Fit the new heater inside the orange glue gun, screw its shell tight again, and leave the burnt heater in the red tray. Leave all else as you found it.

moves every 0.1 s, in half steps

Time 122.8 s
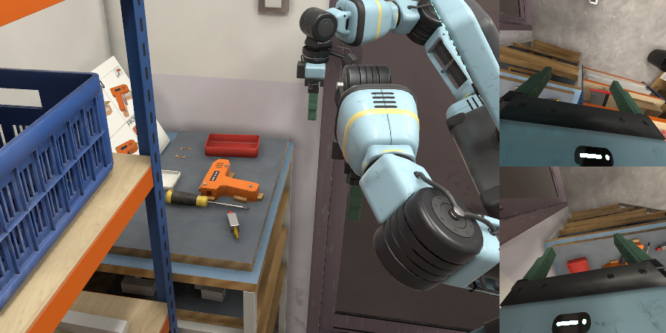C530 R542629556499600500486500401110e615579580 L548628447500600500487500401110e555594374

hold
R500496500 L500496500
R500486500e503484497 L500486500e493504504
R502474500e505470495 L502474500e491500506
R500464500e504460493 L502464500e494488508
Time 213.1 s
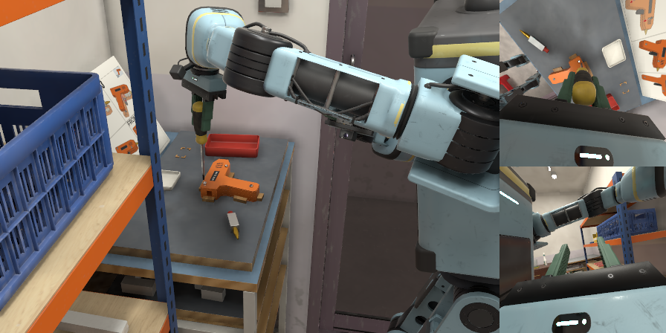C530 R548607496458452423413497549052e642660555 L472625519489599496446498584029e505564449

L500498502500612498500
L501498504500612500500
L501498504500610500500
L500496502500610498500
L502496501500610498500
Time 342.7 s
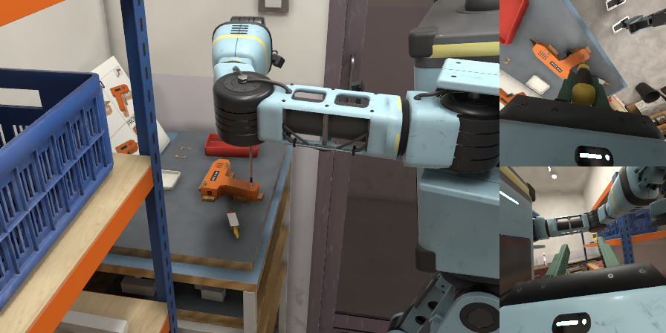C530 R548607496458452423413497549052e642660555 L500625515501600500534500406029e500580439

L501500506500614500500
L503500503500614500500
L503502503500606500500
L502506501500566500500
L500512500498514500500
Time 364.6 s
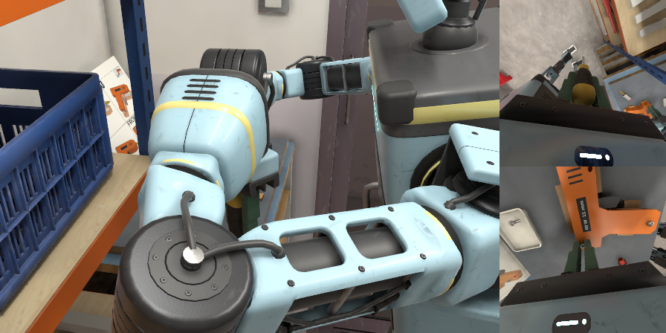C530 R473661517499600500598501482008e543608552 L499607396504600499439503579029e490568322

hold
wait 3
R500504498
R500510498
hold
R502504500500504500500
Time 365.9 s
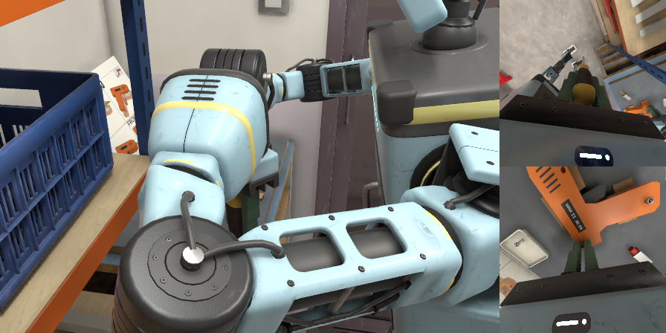C530 R473662517499600499585500448008e543610551 L499607396504600499439503579029e490568322

R502500500502506500500
R502500500500464500500
R502500500500426500500
R502500501500402500500
R502500501500392500500
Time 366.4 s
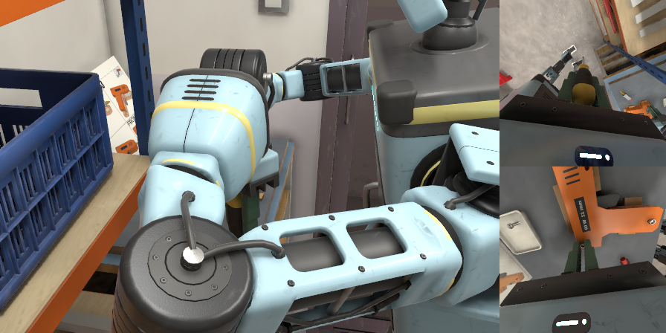C530 R473662517499600500599501489008e542609552 L499607396504600499439503579029e490568322

R502500500498390500500
R500500500498398499500
R500500500500436498500
R500500500500478500500
R500498500
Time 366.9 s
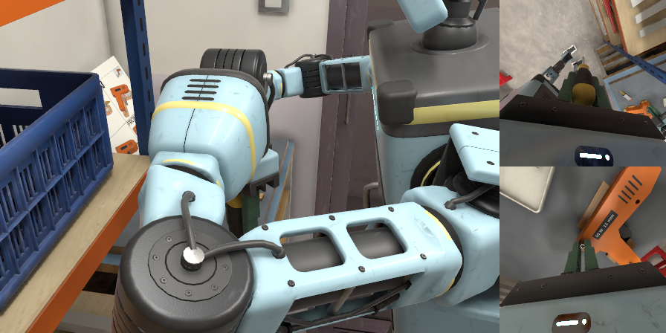C530 R473662517500600499583500555008e542607552 L499607396504600499439503579029e490568322

R500494500
R500492500
R500494500
R500496500
hold
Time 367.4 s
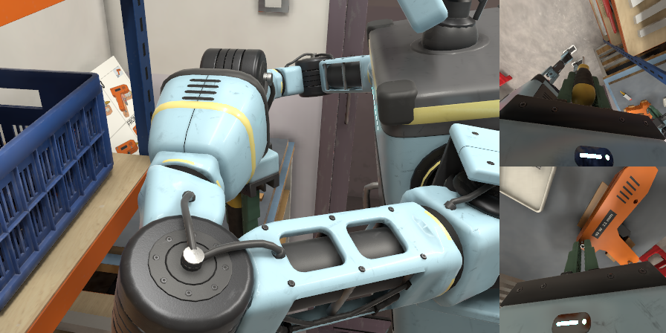C530 R473660517500600499583500555008e542606552 L499607396503600499439503579029e490568322

hold
hold
hold
R500490500
R500480500
R500476500e497484505
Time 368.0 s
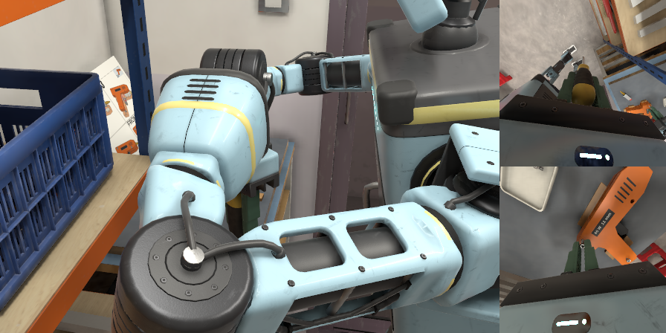C530 R473658517500600499583500555008e542606553 L499607396504600499439503579029e490568322

R496478501500502500500
R481480507500514500500
R462484513500530500500
R443492520500546500500
R430498526502558500500
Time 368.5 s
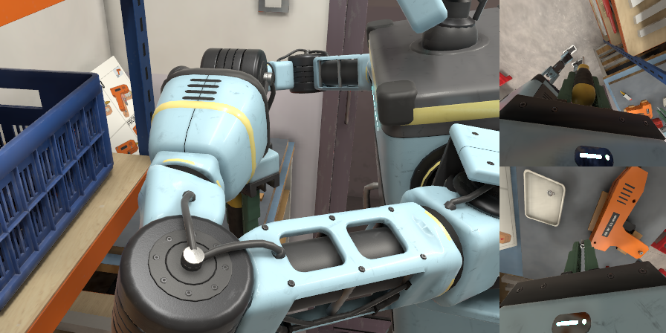C530 R463654521500600499595500531008e537604550 L499607396503600499439503579029e489568322

R424500527502562500500
R426504526502562500500
R437520522500554502500
R453536518500540502500
R474542511502522501500
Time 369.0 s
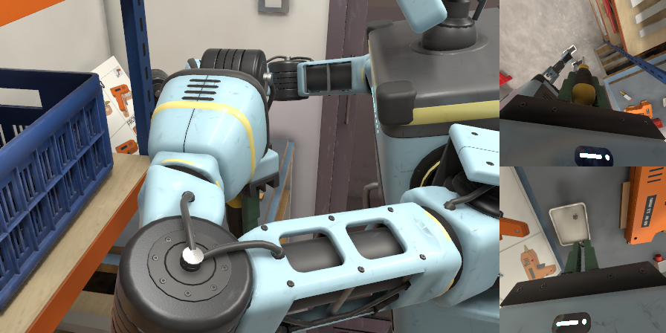C530 R447659527500600499599500483008e524604539 L499607396503600499439503579029e489569322

R491538504502508501500
R498522500
R500508500
hold
hold
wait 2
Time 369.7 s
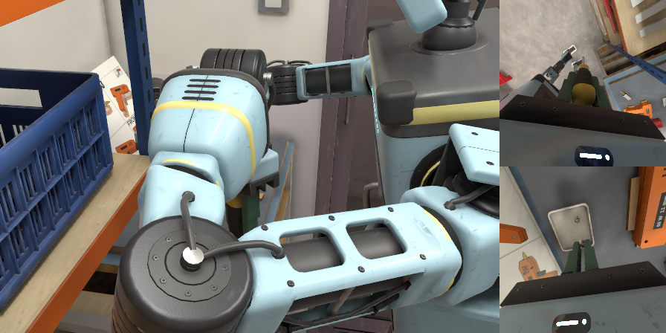C530 R446663527500600500598500482008e523606537 L499607396503600499439503579029e489569322

R500504500
R500508500
R500508500
R500504500
R500502500
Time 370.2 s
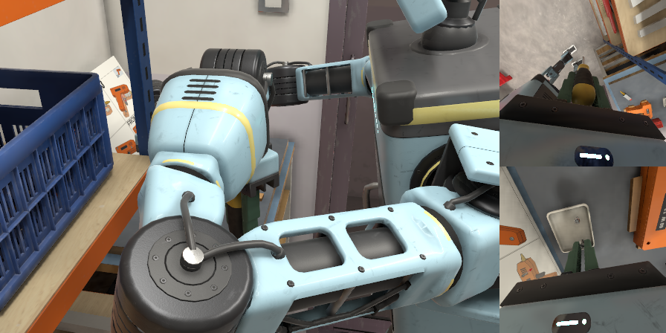C530 R446664527500600500598500482008e523607537 L499607396504600499439503579029e489569322

R500504500
R500504500
R500500500
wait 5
R500500500500500500512
hold
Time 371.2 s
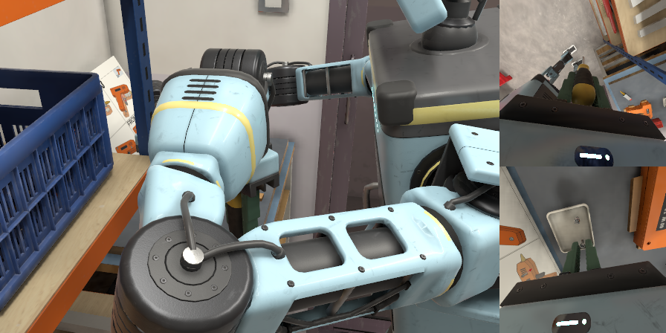C530 R446665527500600500598500482019e523607537 L499607396503600499439503579029e489569322

hold
hold
R500498500
R500490500
R502480500
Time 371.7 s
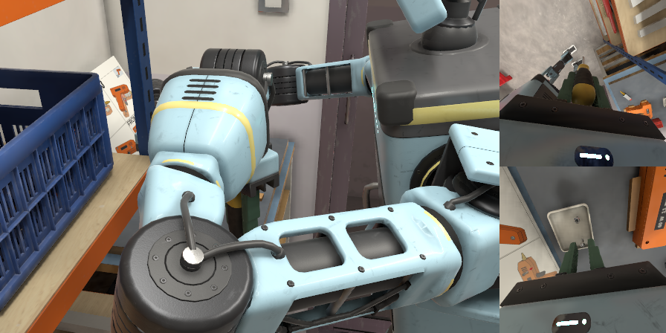C530 R446663527500600500598500482020e523607537 L499607396504600499439503579029e489569322

R510466498
R526460496
R559474489
R590492482
R610498477500500498500
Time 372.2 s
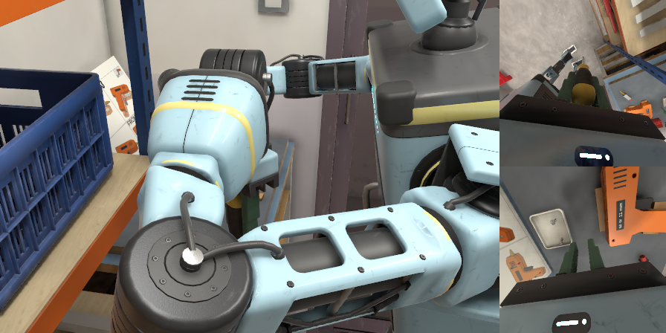C530 R459657524499600500598501482020e533606547 L499607396504600499439503579029e490569322

R619498475
R619500475
R619500475
R610500477
R596500480
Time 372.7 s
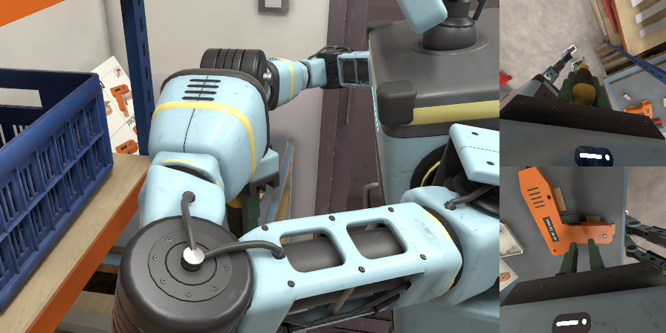C530 R493656517499600500598501482020e556604560 L499607396504600499439503579029e490569322

R572500484
R547502488
R521502495
R506500499
hold
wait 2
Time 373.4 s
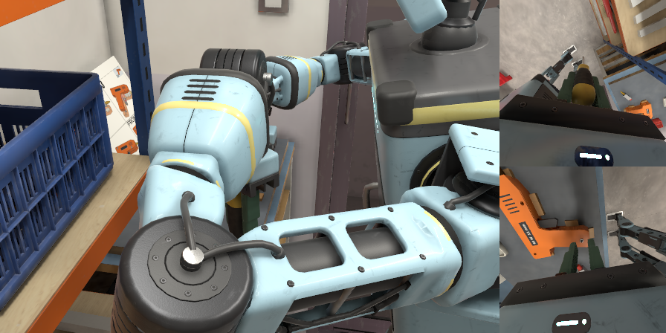C530 R502656515500600500598500482020e563602563 L499607396504600499439503579029e489569322

R500512500
R498524500
R500528500
R500522500
R500512500
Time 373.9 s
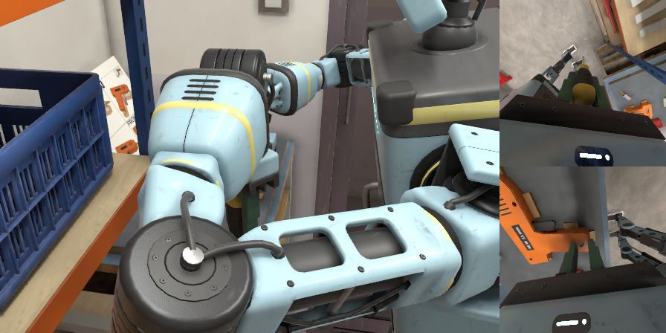C530 R502662515500600500598500482020e563603562 L499607396504600499439503579029e489569322

hold
hold
R500500500500500500496
hold
R500500500500500500496
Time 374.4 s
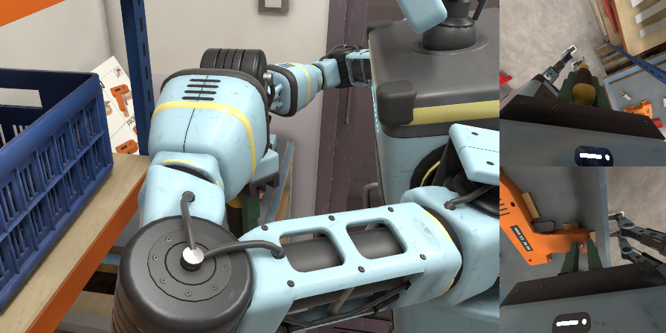C530 R502662515500600500598500482016e563604562 L499607396503600499439503579029e489569322

hold
R500500500500500500497
hold
R502500500500500498497
hold
